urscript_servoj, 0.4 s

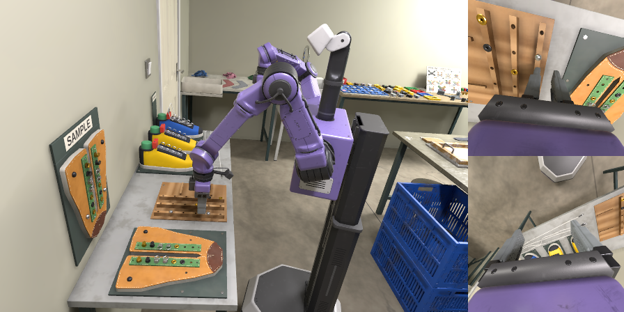R joints 155 62 68 122 3 -133 109, 326 -224 318, 0 0 -100, 0 100 0, 94. L joints 157 12 -3 124 -8 -39 34, 416 291 57, 0 1 -100, -28 96 1, 24. Torso joints 718. Base. Camera 141 1113 707, 19 -87 -45, -97 -25 8
servoj([2.6991, 1.0792, 1.1827, 2.1294, 0.0476, -2.3227, 1.9067]) # right
rq_move(0) # right
servoj([2.7453, 0.2050, -0.0541, 2.1613, -0.1405, -0.6825, 0.5982]) # left
rq_move(190) # left
set_torso([0.718])
set_base([0.000, 0.000, 0.0000])

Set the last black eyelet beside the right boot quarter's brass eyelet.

servoj([2.6988, 1.0798, 1.1831, 2.1299, 0.0470, -2.3215, 1.9063]) # right
servoj([2.6916, 0.0268, 0.1823, 2.1188, -0.0082, -0.6821, 0.7694]) # left
